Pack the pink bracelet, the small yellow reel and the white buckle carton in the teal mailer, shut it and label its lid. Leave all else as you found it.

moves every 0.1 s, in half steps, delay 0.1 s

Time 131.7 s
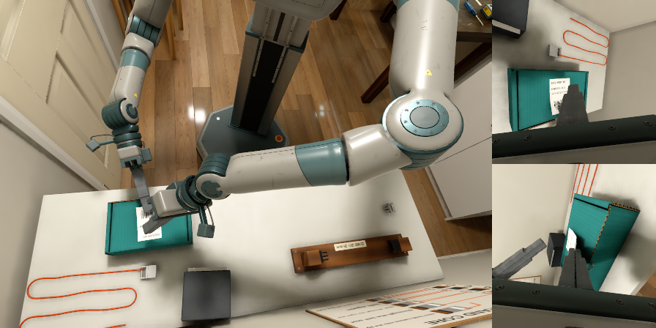C564 R463677289532541415485591538000e442653432 L466664275441577474430436469000e582575303

hold
hold
L504498502
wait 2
L500508502
L498522500
L494540500
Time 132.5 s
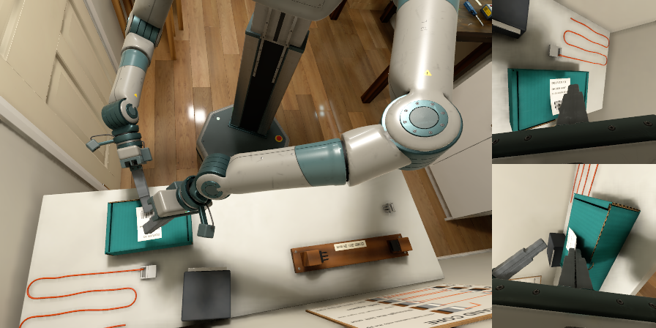C564 R463677289532541415485591538000e442653432 L466665275441577474430436469000e582575303

L490552498500498502500e475540515
L488556496
L490554498
L494542498
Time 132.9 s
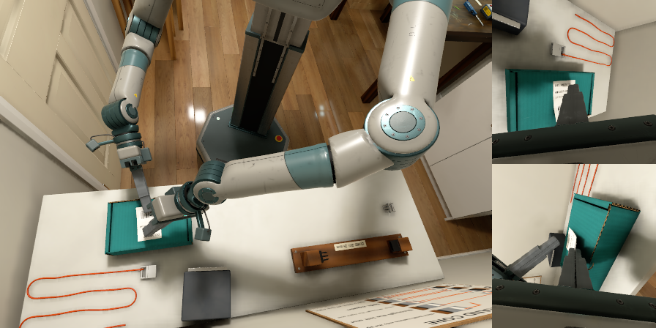C564 R463677288532541415485591538000e442653432 L464673274441577474430436469000e579581304

L498530502500500500500
L502520500
L504514502
R504492502
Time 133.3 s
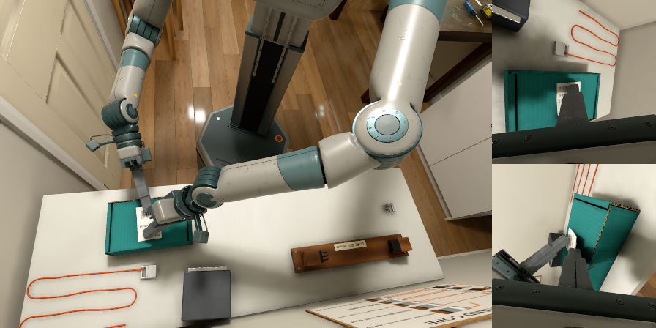C564 R463677289532541415485591538000e442653432 L464679274441577474430436468000e577585306

R504486502500498500514
R502486508
R495490516
R491496526
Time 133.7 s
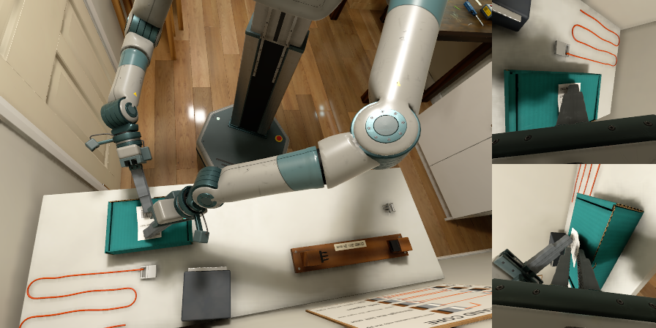C564 R463676289533541415485591538014e442652432 L464679274441576474430435469000e577586307

R487496536
R486492542
R482486549 L502500500
R478468563 L502492500
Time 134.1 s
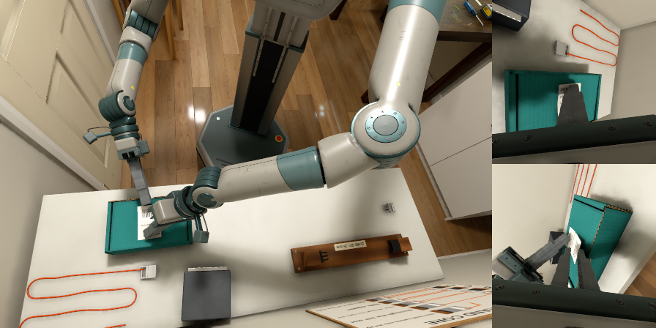C564 R461676294533541415485591538014e440652436 L464679274441576474430436469000e577586307

R473450577500500500516 L502484504
R473444577 L499480522
R479450569 L497482540e504498498
R488466546 L496494546e502508502
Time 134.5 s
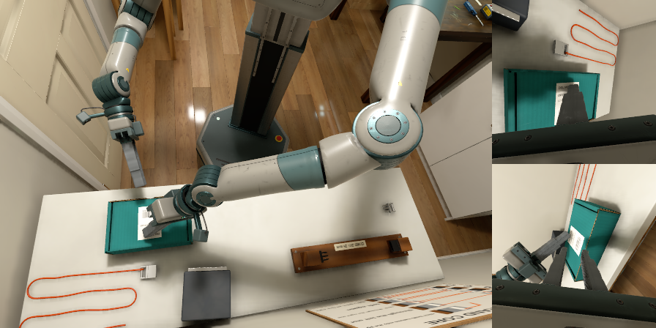C564 R457669305533541415485591538030e435649447 L463677275441577474430436469000e577586306

R495480524 L497506540e496514504
L499514526e494516506
L499514514
L502502508
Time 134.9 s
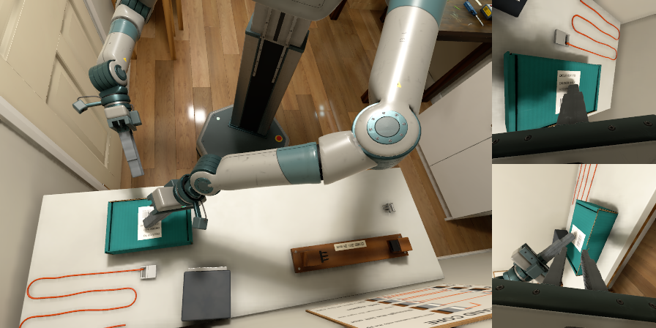C564 R455666309533541415485591538030e433647452 L463678281441577474430436468000e577587307

L502488508
L499480524
L497484540
L494496548e496510504
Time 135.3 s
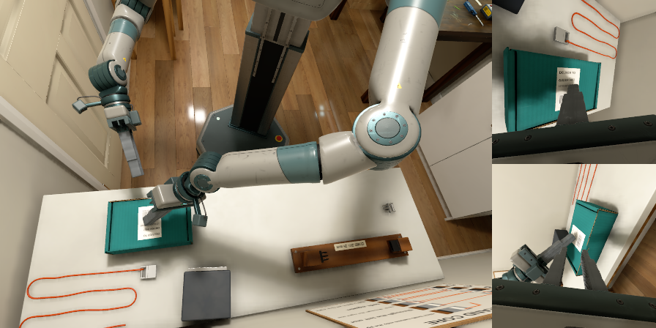C564 R455666310533541415485591538030e433647452 L462677283441577474430436469000e578587307

L494508544
L497514530
L501518516
hold
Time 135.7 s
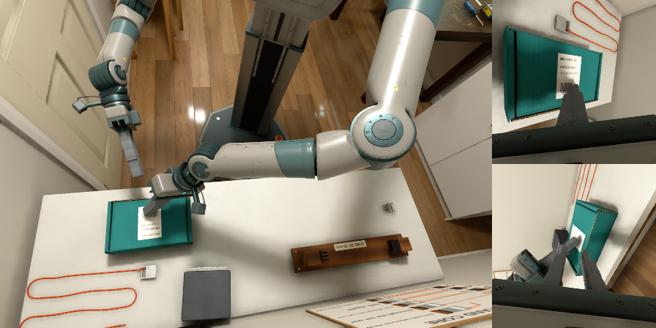C564 R455666310533541415485591538030e433647452 L461679289441577474430436469000e578590307

hold
hold
L502488502
L504474502
L510448504e509464486
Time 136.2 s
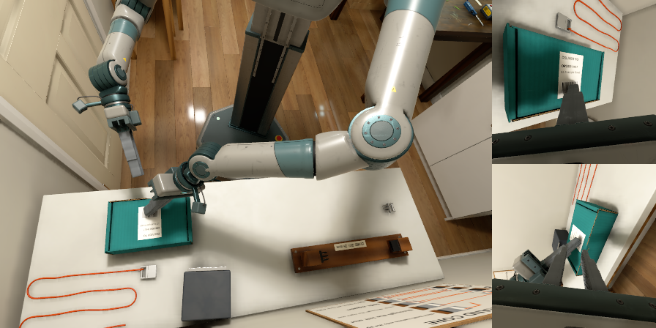C564 R455666310533541415485591538030e433647452 L461680289441576474430436469000e578591308

R502496502 L518426509e521452481
L531408515e535440475
L545398522500500500529e549432472
L553392524e555426472
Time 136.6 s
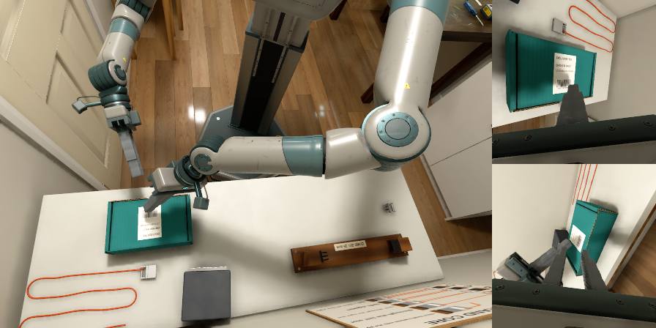C564 R455666309533541415485591538030e433647452 L463670290441576474430436468000e581585305

L555390526500500500540e555426476
L549402524500500500531e547434482
L541420522e543442486
L529450515e526462491
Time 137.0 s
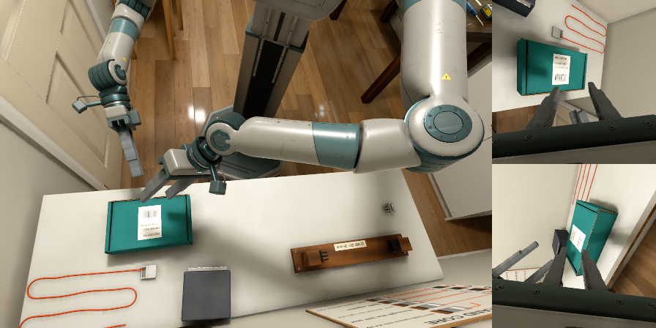C564 R455666310533541415485591538030e433647452 L470655293441576473431435468060e590574301

L516472509e510482496
hold
hold
hold
